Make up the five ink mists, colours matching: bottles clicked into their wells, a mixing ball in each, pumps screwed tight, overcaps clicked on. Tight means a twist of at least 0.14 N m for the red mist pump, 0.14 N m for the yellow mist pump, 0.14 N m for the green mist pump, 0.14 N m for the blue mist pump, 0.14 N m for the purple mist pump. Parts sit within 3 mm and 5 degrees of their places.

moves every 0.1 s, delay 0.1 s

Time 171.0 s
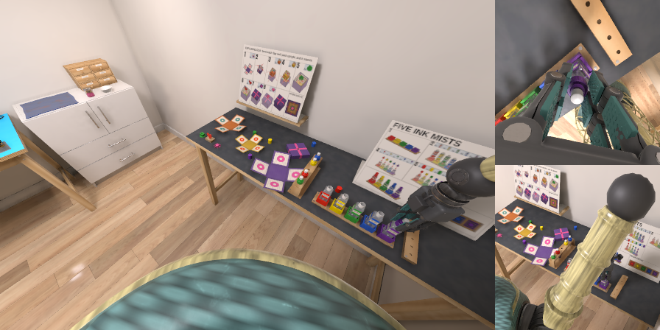C546 R625625310500600500492500400023e619462253

R499500500500508500500
R499501500500529500500
R499502500500548500500
R499503500500555500500
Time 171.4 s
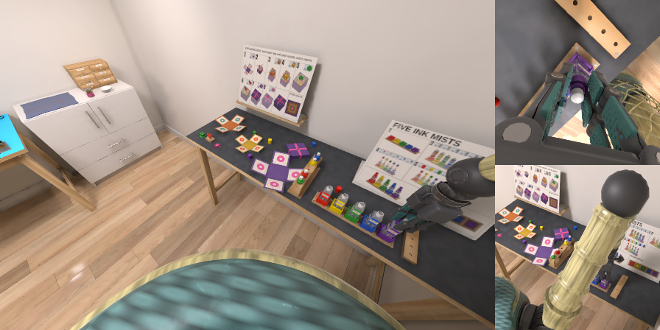C546 R625625310500600500465500407023e615461256

R500503500500556500500
R500503500500556500500
R500503500500556500500
R500503500500557500500e472500527
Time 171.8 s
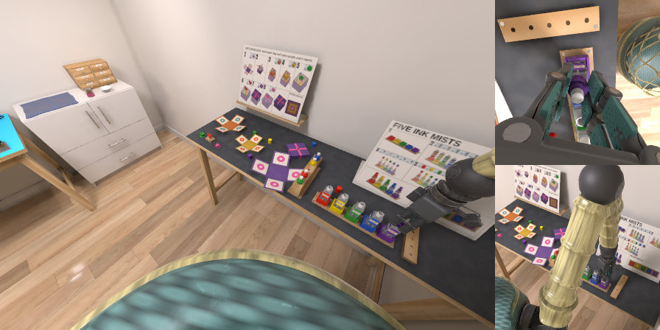C546 R625626310500600500407500463023e603458267

R500503500500557500500
R500503500500556500500
R500503500500556500500
R500503500500556501500
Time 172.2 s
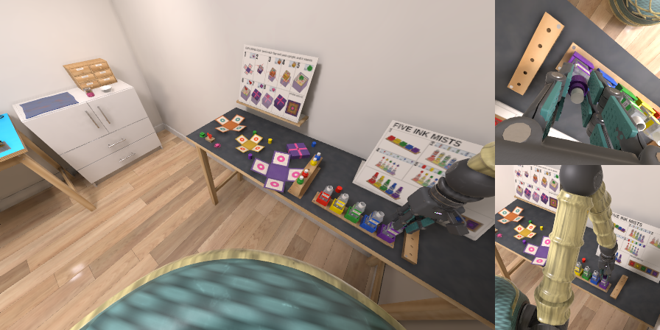C546 R625626310500600500410500543023e591457276

R500503500500556501500
R500503500500556500500
R500503500500557500500e469510531
R500503500500557500500
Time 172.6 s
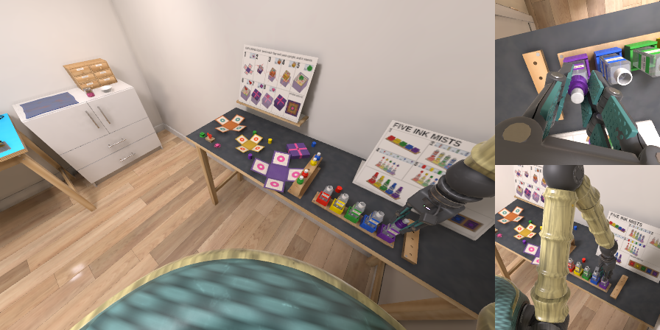C546 R625626310500600500471500596023e580459286

R500503500500556500500
R500503500500556500500
R500503499500556500500
R500503500500556500500e464524535
